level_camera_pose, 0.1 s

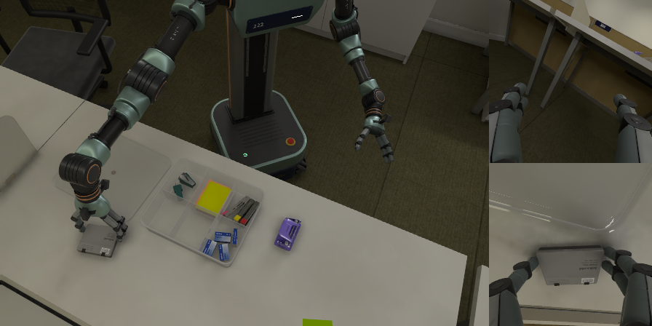R -389 987 397, -4 96 -26, 99 0 -17, 96, tips 0 -57 146, 12 57 146, -12 56 146. L 490 1157 777, -14 14 -98, -90 -43 6, 126, tips 0 75 145, 12 -74 147, -12 -74 147. Camera 1756, 1 85 53, 100 -1 0
R403747349496596474599500483096t500500500i500500500m500500500 L623789444486514402410457506126t500500500i500500500m500500500

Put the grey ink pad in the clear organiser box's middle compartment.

R403747349496596474599500483078t500511501i500491502m500491501
